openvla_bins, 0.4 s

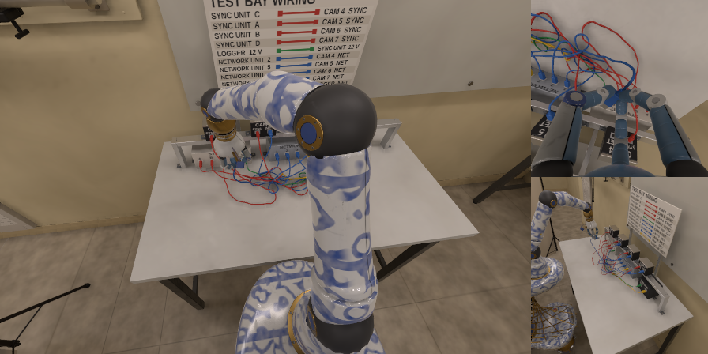R -100 -45 726, 5 49 87, -100 -3 8, 7, tips 0 -16 147, 5 6 144, -7 8 144. Base. Head -8 50. Camera 1524, 0 -64 -77

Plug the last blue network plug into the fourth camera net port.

106 92 166 138 85 75 13 128 128 128 128 128 128 128 128 128 128 128 128 128 128
